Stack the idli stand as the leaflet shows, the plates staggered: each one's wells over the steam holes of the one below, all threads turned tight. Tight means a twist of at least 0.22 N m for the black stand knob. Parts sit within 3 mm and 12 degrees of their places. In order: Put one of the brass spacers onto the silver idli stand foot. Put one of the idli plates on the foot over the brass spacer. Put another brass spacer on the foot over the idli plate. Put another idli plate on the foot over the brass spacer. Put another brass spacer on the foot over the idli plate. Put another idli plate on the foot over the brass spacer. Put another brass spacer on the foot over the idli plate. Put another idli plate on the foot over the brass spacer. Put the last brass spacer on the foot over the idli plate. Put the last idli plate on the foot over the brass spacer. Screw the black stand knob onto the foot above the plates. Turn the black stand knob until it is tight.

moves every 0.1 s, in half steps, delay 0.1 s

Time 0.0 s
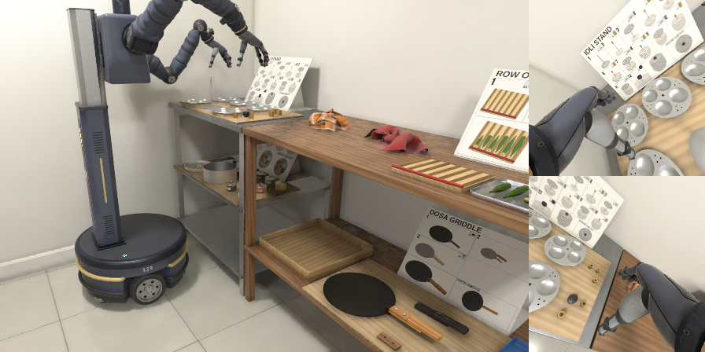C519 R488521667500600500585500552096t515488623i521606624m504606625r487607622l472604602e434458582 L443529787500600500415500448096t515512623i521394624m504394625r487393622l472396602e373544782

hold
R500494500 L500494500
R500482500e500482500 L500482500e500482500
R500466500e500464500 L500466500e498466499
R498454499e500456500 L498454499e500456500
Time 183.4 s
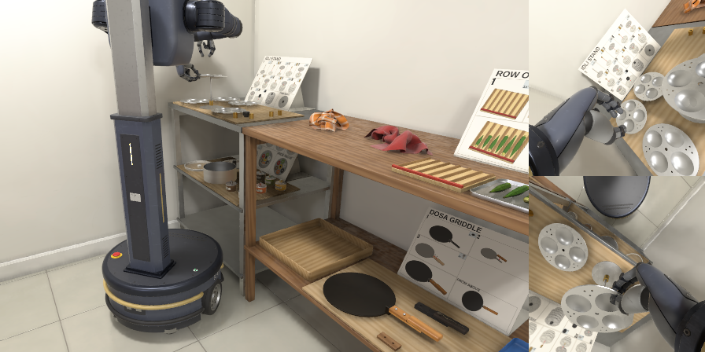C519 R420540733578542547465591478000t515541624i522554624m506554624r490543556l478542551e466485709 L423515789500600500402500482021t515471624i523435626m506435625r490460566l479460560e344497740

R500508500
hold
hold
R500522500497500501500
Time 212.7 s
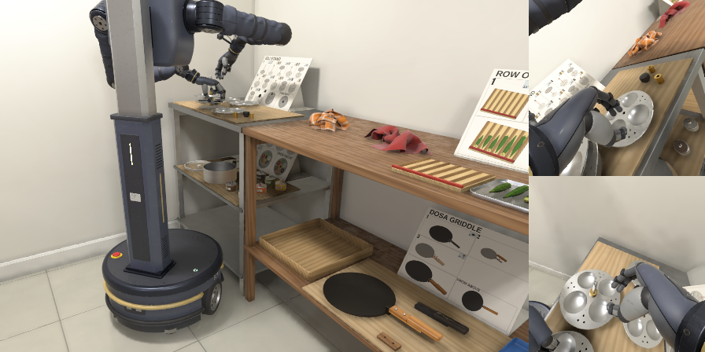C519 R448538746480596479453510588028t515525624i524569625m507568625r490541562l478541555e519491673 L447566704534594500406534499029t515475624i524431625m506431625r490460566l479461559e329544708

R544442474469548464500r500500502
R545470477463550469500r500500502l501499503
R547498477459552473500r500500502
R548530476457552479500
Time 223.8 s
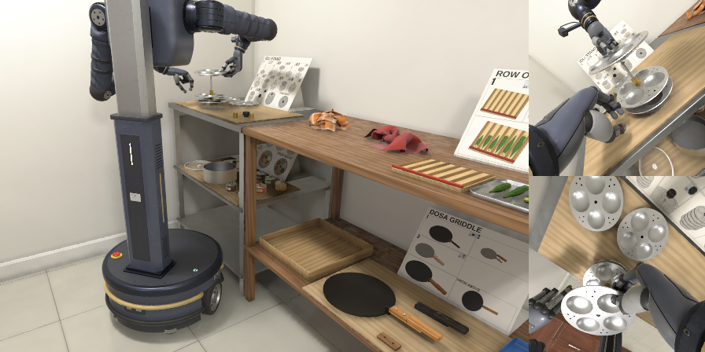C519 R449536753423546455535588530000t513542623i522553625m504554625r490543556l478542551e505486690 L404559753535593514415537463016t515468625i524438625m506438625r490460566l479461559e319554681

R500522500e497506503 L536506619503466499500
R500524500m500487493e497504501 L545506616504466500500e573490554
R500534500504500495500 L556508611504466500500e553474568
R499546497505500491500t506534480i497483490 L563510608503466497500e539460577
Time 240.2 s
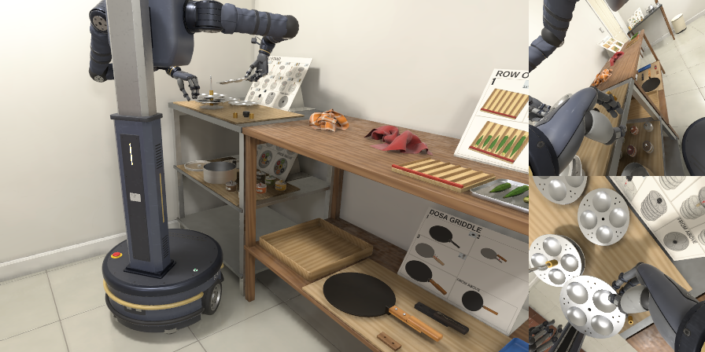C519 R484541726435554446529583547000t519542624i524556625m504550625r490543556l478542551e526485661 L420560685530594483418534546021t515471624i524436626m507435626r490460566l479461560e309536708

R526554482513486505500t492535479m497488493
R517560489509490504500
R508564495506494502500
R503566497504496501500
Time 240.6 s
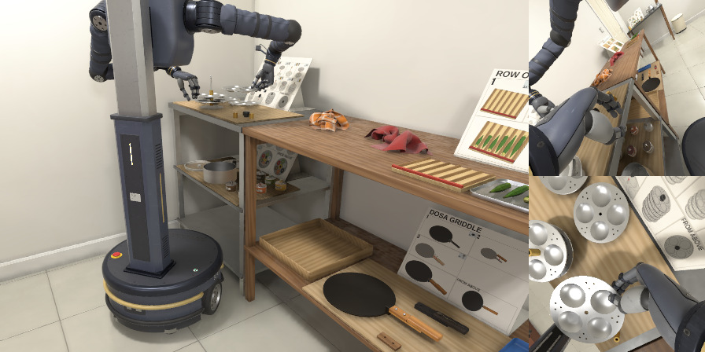C519 R490553722440558445521578559000t519542624i524555625m508551625r490543556l478542551e528490656 L420560685530594483418534546021t515471624i524436626m507435626r490460566l479461560e309536708

R501564498504498501500e493522506
R500550500e494514510
R498534499
R498526499500500500500t491534479i495480490m497487492
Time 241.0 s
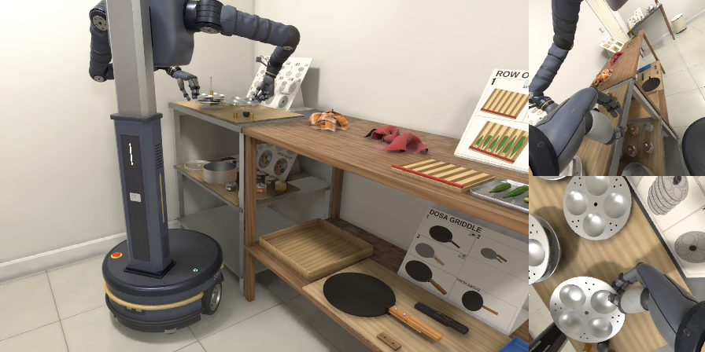C519 R491567722440558445519577561000t519542624i524555625m508552626r490543556l478542551e526495657 L420560685530594483418534546021t515471624i524436626m507435626r490460566l479461560e309535708

R498520499
R500510500i495481491m498485492
Rt497534480i494485492m500482489
Ri495486493m501479488
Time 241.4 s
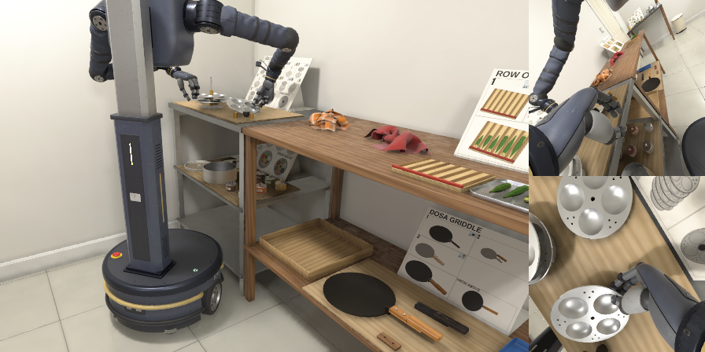C519 R491571722440559445519577561000t512542623i525552624m504554626r490543556l478542551e526496658 L420560685530594483418534546021t515471624i524436626m507435626r490460566l479461560e309536708

Rt501533481i497484492
R500500500501498498500t501525487i498488494m499483491 L502500501t500504500i500496500m500496500
Rt500509497i499496499m500494498 L512502509503500503500
R500500500502498501500t502499500i502501500m501501500 L526506521505500508500
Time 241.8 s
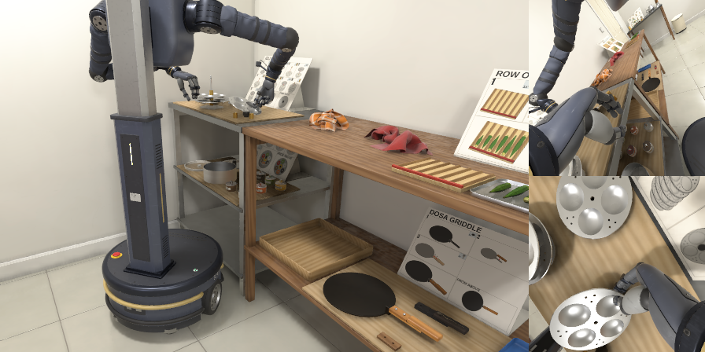C519 R491571722441559445519576562000t507542622i519553624m505555627r490543556l478542551e526496658 L420560685530594483418534546023t515472624i524435626m507434626r490460566l479461560e309536708

Rt502498500i501502500m501502500 L548512536508500514500
R500500500499502502500t500498499i500503499m500503499 L567516547509500516500i500499500
R500500500t499498499i500502499m500504499 L581518557512500520500
Rt502489501i501511501m500511499r500498503l501498502 L585520563515500523500
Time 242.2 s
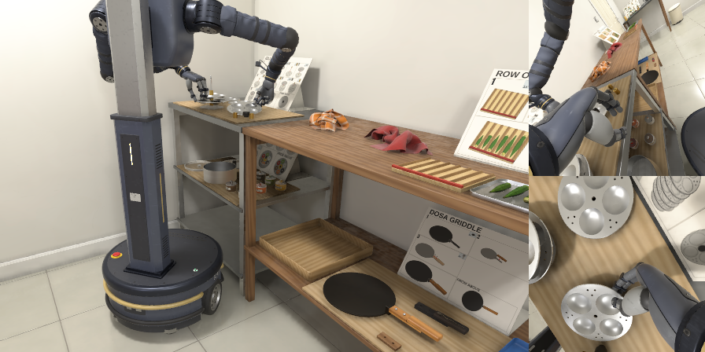C519 R491571722441559445519576562003t510539623i522556624m506558627r490543556l478542551e526496658 L429563693521597488416524548029t515475624i524432626m507431626r490460566l479461560e323536715

Rt504489501i502513501m500508499r500499503l500499503 L582518560513500522500
R503500503t505492501i502513500r500498507l501498506 L572516551512500520500
R512500518t503497501i502508500m501500500r500500504l500499503 L552512537509500514500
R524496533r500500503l501498503 L533506526508500507500
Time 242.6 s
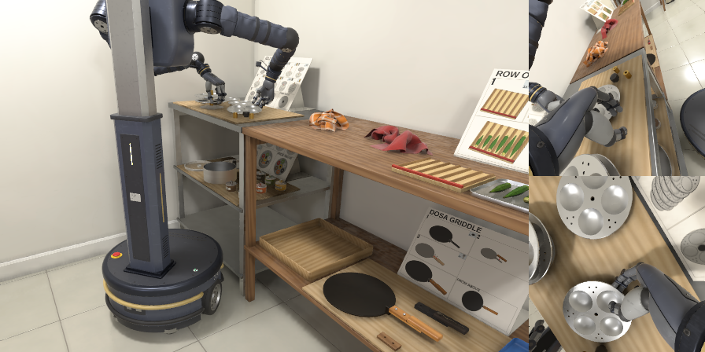C519 R491572722440559445519576562024t513529624i523570625m506567625r490541560l478540554e526497658 L447567706504600497413505550029t515475624i524431626m507431626r490460566l479461560e347532722

R531478546i500496501r500500502l501499503 L517504513
R533454549499500497500t501500500i500492500 L505502504502498501500
R519416533495504492500r500500502
R506388513488508482500i500496500r500500502e506440507 L498498499500500500500
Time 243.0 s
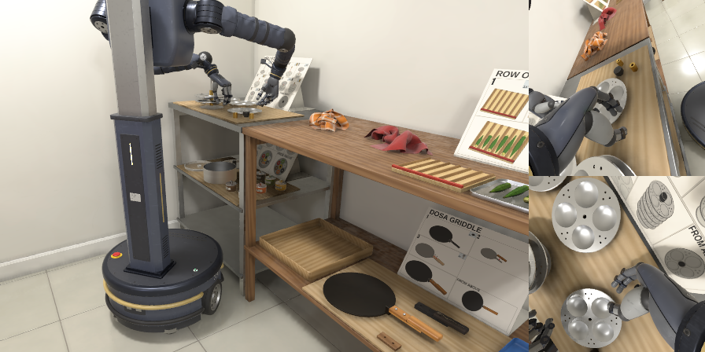C519 R498567731441559445519577561025t514528624i524570626m507566626r490541564l479538558e522496665 L452568710500600500413500549029t515475624i524431626m507431626r490460566l479461560e354530723

R494404493477516472500e502438516
R483450483467522464500r500499501
R483528483467520468500
R487592489473514475500
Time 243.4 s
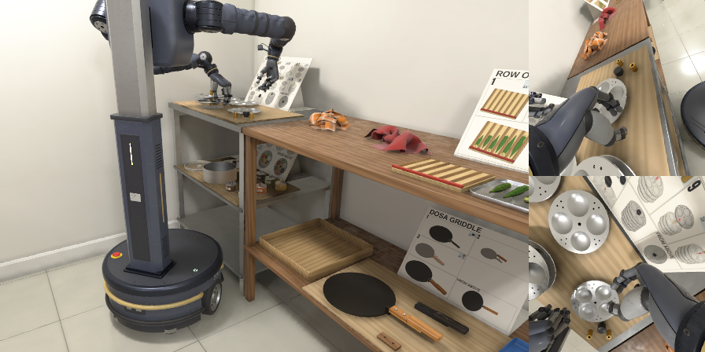C519 R497548731446561442541579545023t515528624i524566626m507566626r490541566l479539559e522485669 L451568709500600500413500549029t515475624i524431626m507431626r490460566l479461560e354530723

R492596493482508485500
R496564494490504492500
R498532495
R497510497499502497500
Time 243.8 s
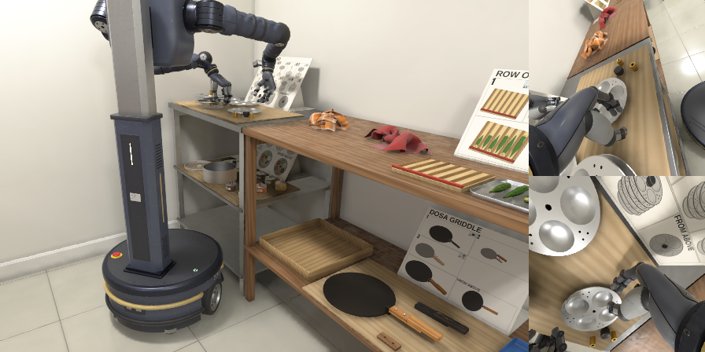C519 R496565729449559437554579530023t515528624i524566626m507566626r490540566l479539559e517492675 L451568710500600500413500549029t515475624i524431626m507431626r490460566l479461560e353530723

R500500500
hold
hold
R500500500
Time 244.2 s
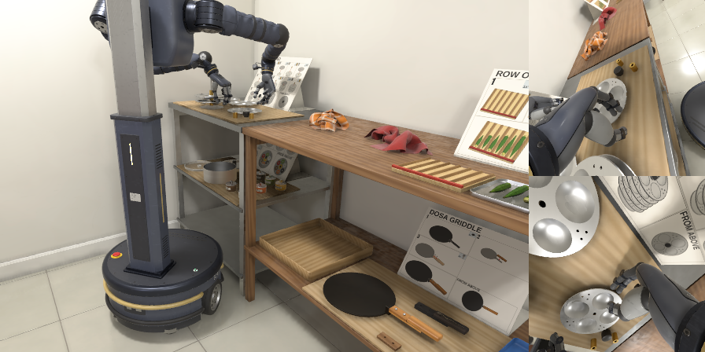C519 R495567729449559437555578529023t515528624i524566626m507566626r490540566l479539559e517492675 L451568710500600500413500549029t515475624i524431626m507431626r490460566l479461560e354530723

hold
hold
R500500500500498500500 L510510491
L519522484
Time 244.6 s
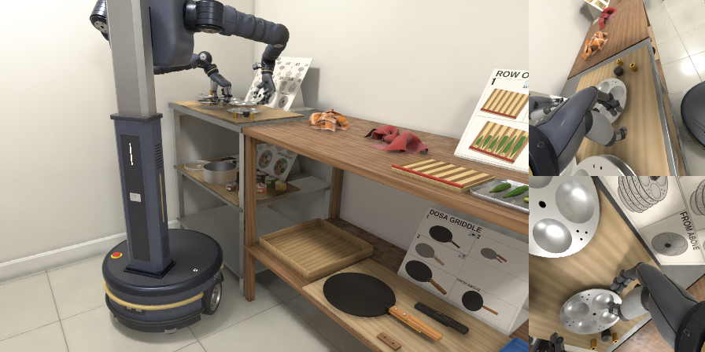C519 R495567729449559437555578529023t515528624i524566626m507566626r490540566l479539559e517492676 L452568709500600500413500549029t515475624i524431626m507431626r490460566l479461560e354530723

R500500500 L518528486
R499500497 L512526490
R497504492500492500500 L504526495
R492510486500484500500 L501524498
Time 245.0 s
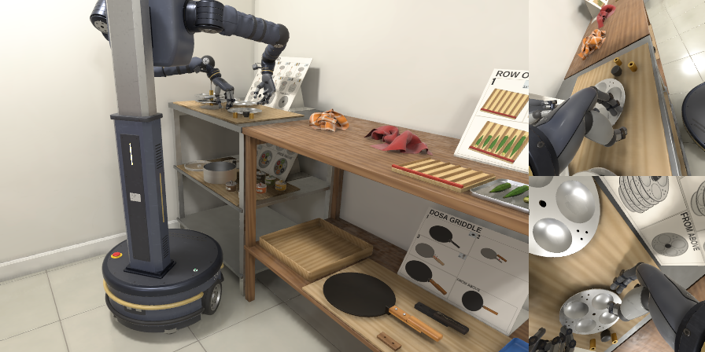C519 R495567728449559437555578529023t515528624i524566626m507566626r490540566l479539559e517492676 L455573707500600500413500549029t515475624i524431626m507431626r490460566l479461560e357532721

R485516477500486500500e506500490 L500518500
R483518472e510500485
R483518472499498502500e510502485 Lm500497501
R483516476 Lm500496502
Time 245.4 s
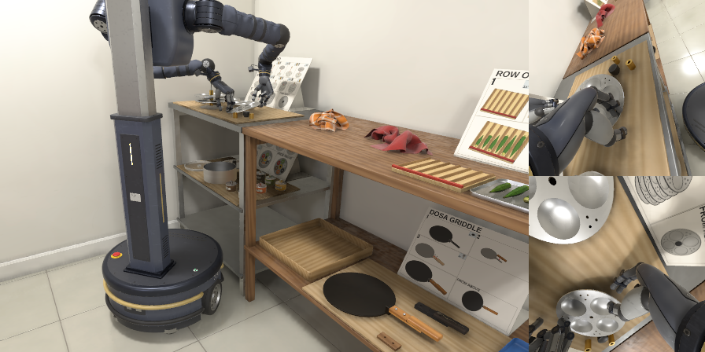C519 R493570724455559433552578534023t515528624i524566626m507566626r490540566l479539559e518493674 L455576706501600500413500549028t515475624i524432625m507434624r490460566l479461560e357533719

R491510486500500500500
Lm500495502
Lm499494502
hold
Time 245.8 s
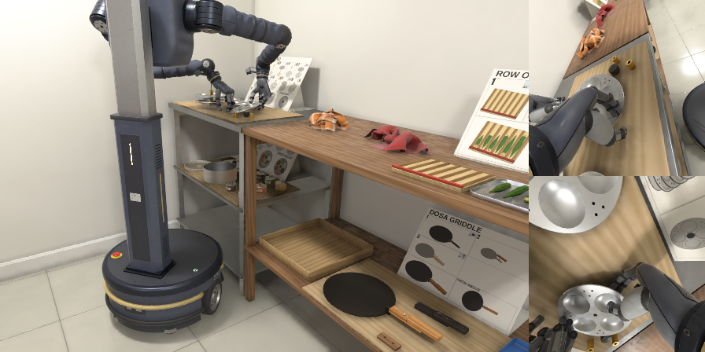C519 R490572720455559433552579534023t515528624i524566626m507566626r490540566l479539559e519493672 L455576706501600500413500549027t515475624i523432625m506434624r490460566l479461560e357533720

R499500502t500504500i500495500m500495500 Lt500496500i500503500m500500502
R497502501t500505500i500494500m500494500 Lt501491498i500504499m500502500r500500499l500500499
Ri500494500m500494500 L499506502499498502500t502478493i499511497m500509497r500500497l500500497
Rt500504500i500494500m500494500 Lt503468487i498516494m499515494l501500497
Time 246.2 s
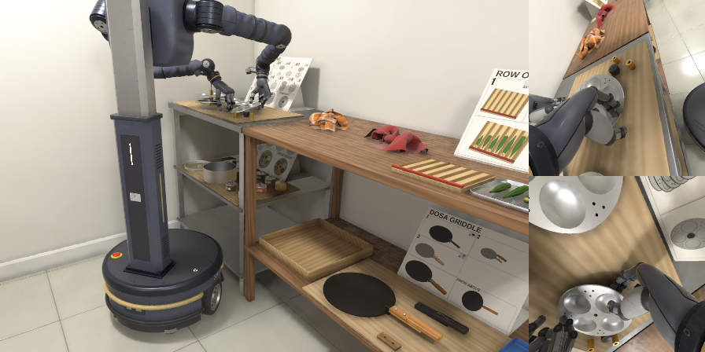C519 R490572720455559433552579534016t515531624i524562626m507562626r490540566l479539559e519493672 L455576706501600500413501549022t515472624i523434625m506435624r490460566l479461560e357533720

R500500500500502500500t500504500i500494500m500494500 L497502501500500500500t502478491i498512496m500511496r500500497l501499497
Rt500504500i500494500m500499499 L497500501500502500500t501493498i499505499m500504499r500500497l501499497
Rt500505500i499494499 Lt499521507i501492503m501489505r500500502l500500502
Rt500505500i499496499 Lr500499503l500500502
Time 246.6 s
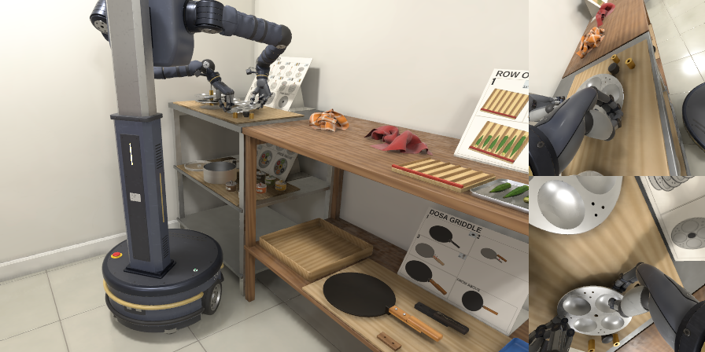C519 R490572720454559433552579534005t515535624i524555626m507557626r490540566l479539559e519493672 L455577707500600500413500549000t517451617i522443623m506446620r490460562l479460556e356533719

Rt500505500i499499499
Rt501507497i499495498m499496498 Li501497501m500494503r500500502l500500502
Rt503521490i497488495m499489495r500500498l500501498 Lm500494503
Rt505533482i495480491m499483492r500500497l501500497 Lm500493503
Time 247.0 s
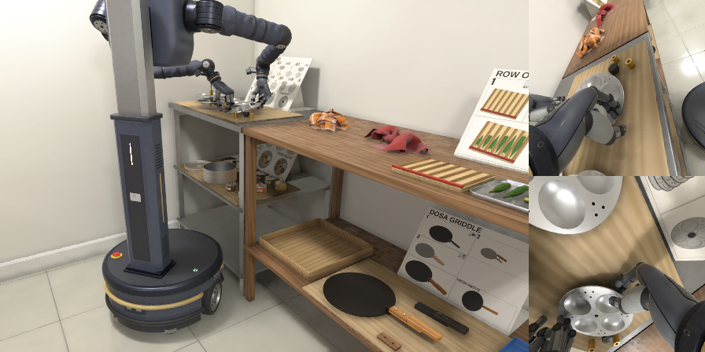C519 R490572720454559433552579534001t515539625i524554626m507558625r490540566l479539559e519493672 L455576707500600500413500549018t515471624i523436625m506439623r491459565l479461558e357533720

Rt505535480i494479490m499485492r500500497l501500497
Rt505535480r500500497l501500497 Lm501493503
Rr500500497 L500500500m501492503
Rt506535480r500500497l500500498 L490486498
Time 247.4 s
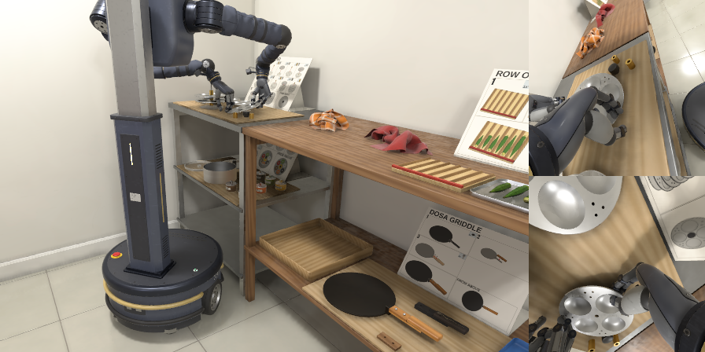C519 R490572720455559433552579534000t515541623i525552625m505553623r490540562l479539556e519493672 L455576707500600500413500549020t516472624i524435626m506438624r491460566l479461559e356533720

Rr500500497l500500498 L477468498
L452450497m500501500
Ri493480490r500501497l500501498 L425438495m499504499
L407436496
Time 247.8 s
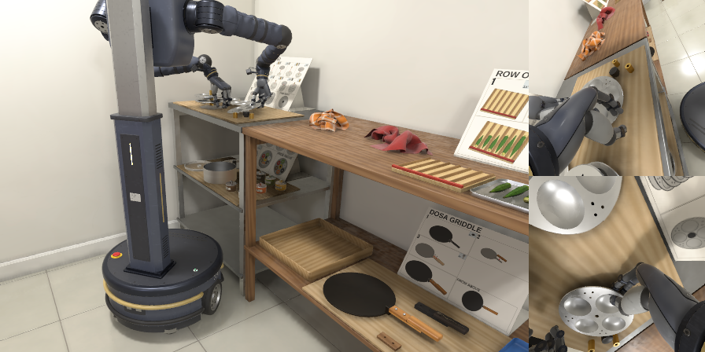C519 R490572720454559433552579534000t515541623i525552625m503553623r490540559l479539553e519493672 L447568706500600500413500549023t515472624i524435626m507432627r491460566l479461560e347531723

R498496499 L400444498m500503499
R498480499 L396474498
R500462500i494479489r500501499l500501499 L397502499
R497452503500502500500 L419512499
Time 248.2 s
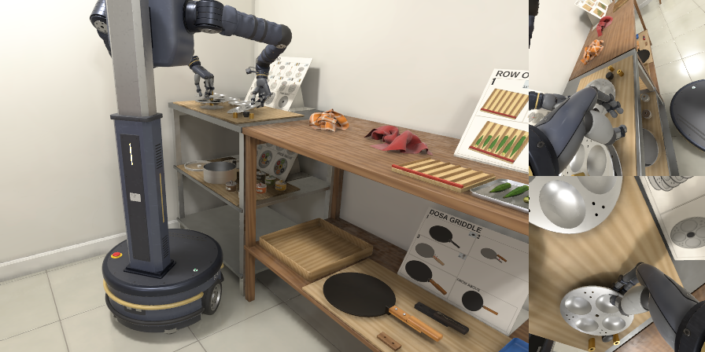C519 R490571720455559433552579534000t515541623i524552626m503553623r490541557l479540552e520493671 L428559706501600500413500549022t515472624i524435626m506435626r491460566l479461560e331529724

R491446507499504504500 L445512498
R480440518500508511500t506535480r499502499l500501500 L474506501
R468434526501514515500 L493502502
R462432532500516517500e494476515
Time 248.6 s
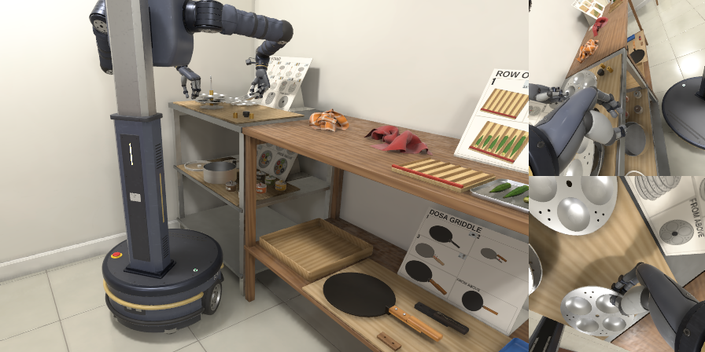C519 R487559722450558435551580532000t514541623i523552626m503553623r490542556l478541551e521489671 L415561706500600500413500549021t515472624i524435626m507435626r491460566l479461560e318528721

R458432535502516518500
R453428540504518519500
R451426539503520520500
R460440532502516518500
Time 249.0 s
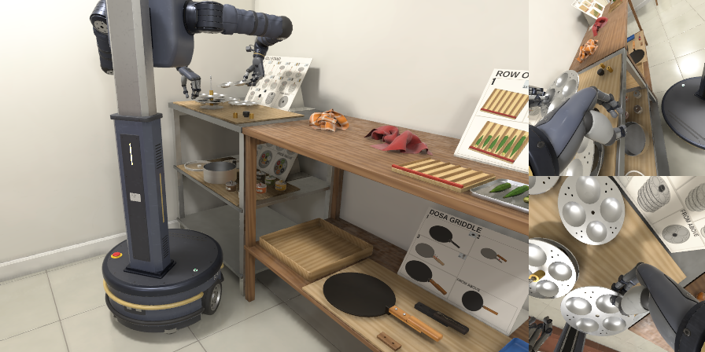C519 R477543731435551444544586528000t514541623i523552626m503553623r490543556l478542551e520484673 L415561706500600500413500549021t515472624i524435626m507435626r491460566l479461560e318528721

R474458522502510511500
R487478512500506506500t505535480i494478488
R494492504
hold
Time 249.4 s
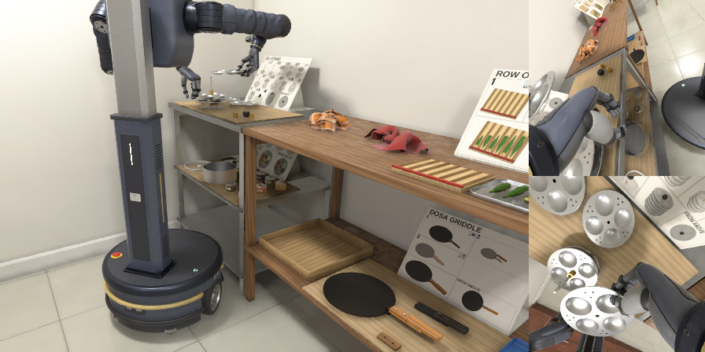C519 R471533736426546450538589525000t514541623i524552625m503553623r490543556l478542551e518483675 L415561706500600500413500549021t515472624i524435626m507435626r491460566l479461560e318528721

hold
hold
hold
R488500510
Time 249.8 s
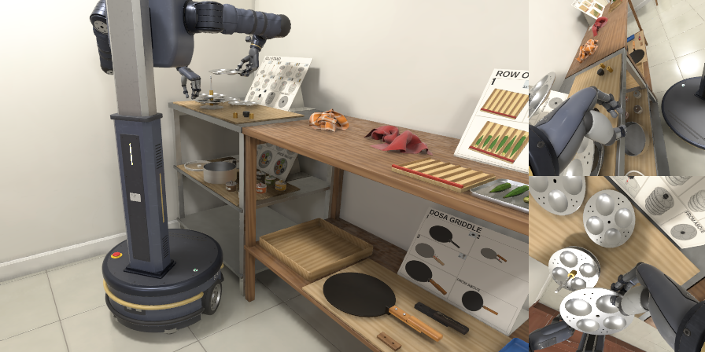C519 R470533736426546450538589525000t514540623i524551625m503553623r490543556l478542551e518483675 L415561706500600500413500549021t515472624i524435626m507435626r491460566l479461560e318528721

R472500523500502500500
R457500535498502499500
R447500542498504499500i493478488m502486492
R445502543499504497500
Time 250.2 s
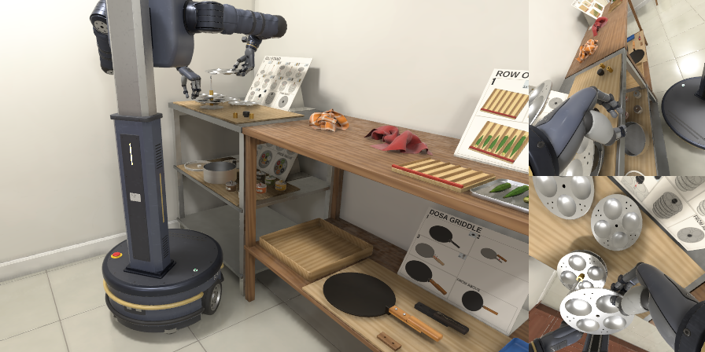C519 R463533742426546451539589524000t514540623i524551625m503553623r490543556l478542551e514483680 L415561706500600500413500549021t515472624i524435626m507435626r491460566l479461560e318528721

R447502542499504497500e453496549
R451502539498504499500e453496544
R457506533498504499500e458502537
R473514520e475506520
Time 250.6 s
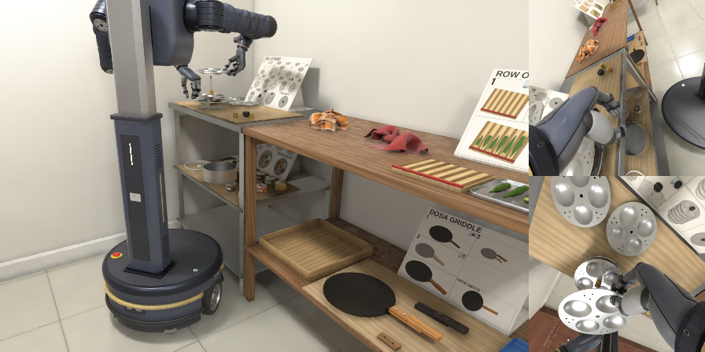C519 R452534751425546452541589522000t514540623i524551625m505553624r490543556l478542551e504483690 L415561706500600500413500549021t515472624i524435626m507435626r491460566l479461560e318527721

R490516509
R499510504
hold
hold
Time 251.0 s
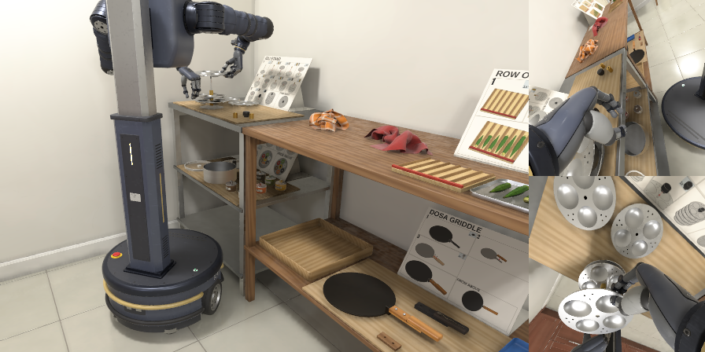C519 R450537754425546453541589521000t514540623i524551625m505553624r490543556l478542551e501484693 L415561706500600500413500549021t515472624i524435626m507435626r491460566l479461560e318528721

hold
hold
R500500500
hold
R501506498
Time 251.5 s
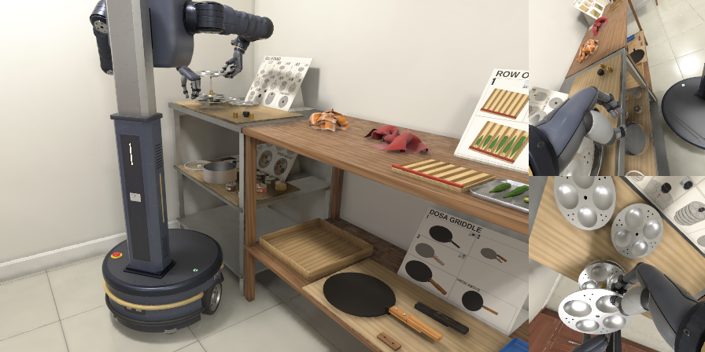C519 R450537753425546453541589522000t514540623i524551625m505553624r490543556l478542551e501484693 L415561706500600500413500549021t515472624i524435626m507435626r491460566l479461560e318528721

R501512498
R500516500
R500516500
R500518500
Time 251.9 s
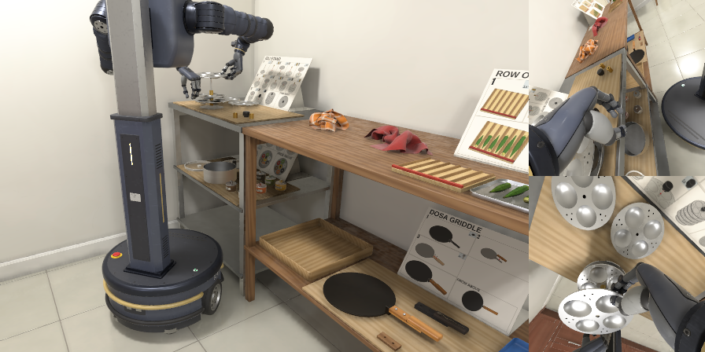C519 R450540753425546453541589522000t514540623i524551625m505553624r490543556l478542551e500486693 L415561706500600500413500549021t515472624i524435626m507435626r491460566l479461560e318528721

R500516500
R498510499
hold
hold
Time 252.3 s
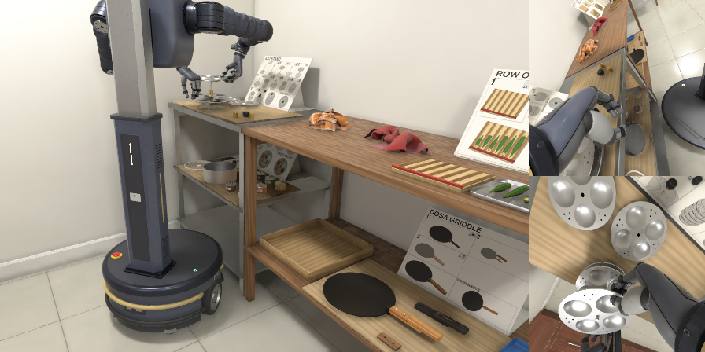C519 R450543753425546453541589522000t514540623i524551625m505553624r490543556l478542551e500488694 L415561706500600500413500549021t515472624i524435626m507435626r491460566l479461560e318528721

hold
R501514498498500493500
R499532497499500485500
R496542499500500483500
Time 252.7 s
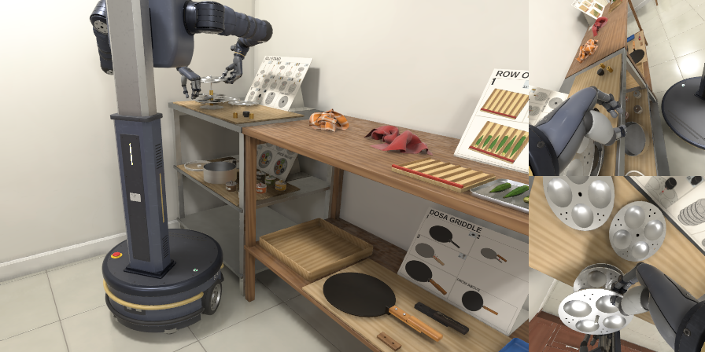C519 R450546753427549453545587521000t514540623i524551625m505553624r490543556l478542551e500488694 L415561706500600500413500549021t515472624i524435626m507435626r491460566l479461560e318528721

R496544499500500483500
R496536499500502489500
R499526497502500494500
R499514497
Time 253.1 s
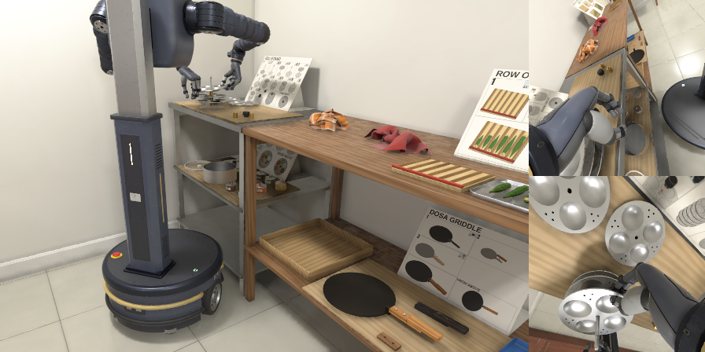C519 R449554753432557453553582521000t514540623i524551625m505553624r490543556l478542551e497490695 L415561706500600500413500549021t515472624i524435626m507435626r491460566l479461560e318528721

hold
R498500499
hold
Rt504527487i495483491m500489494
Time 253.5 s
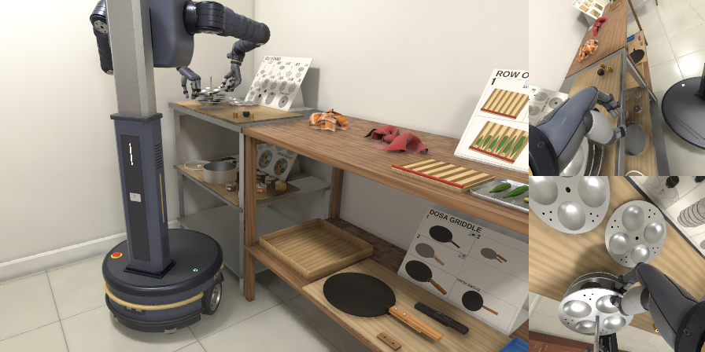C519 R449556753433557454554581522000t514540623i524551625m505553623r490543556l478542551e497490695 L415561706500600500413500549021t515472624i524435626m507435626r491460566l479461560e318528721

Rt501510497i498494498m500496498
R498498499500498500500t500499500i500501500m500501500
Rt500498500i500502500m500502500
R498500499500502500500t500497500i500503500m500503500
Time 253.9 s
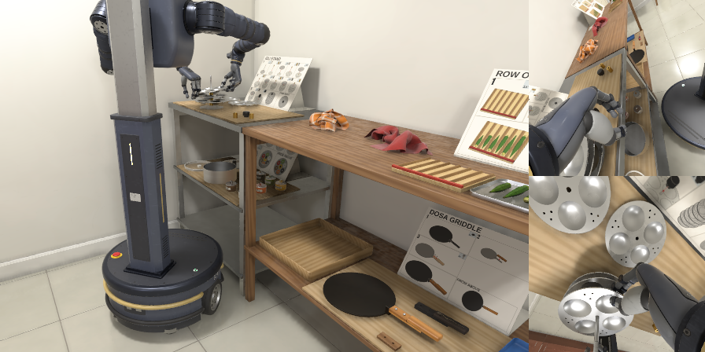C519 R449556753433557453554581523000t514539624i524553626m505555624r490543556l478542551e497490695 L415561706500600500413500549021t515472624i524435626m507435626r491460566l479461560e318528721

Rt500496500i500503500m500504500
R503500499t501488500i501512499m500514501r500498504l501498504
R520500510t501487500i500516499m501515501r500499503l500499503
R537496521i500513500m501510501r500498507l501498506
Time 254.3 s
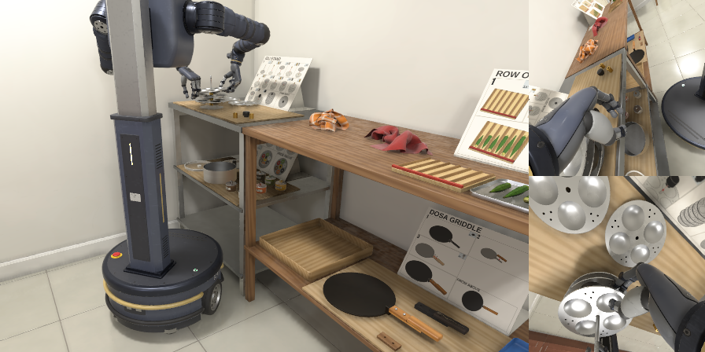C519 R450556753432557454554581522017t514531624i524561625m505564624r490542558l478541553e497491695 L415561706500600500413500549021t515472624i524435626m507435626r491460566l479461560e318528721

R549482528500498500500r500499504l500499503e489486506
R558470522503494499500r500500504l500500503e497476503
R563468486513472494500r500500502l500500502
R567472444525448490500r500499503
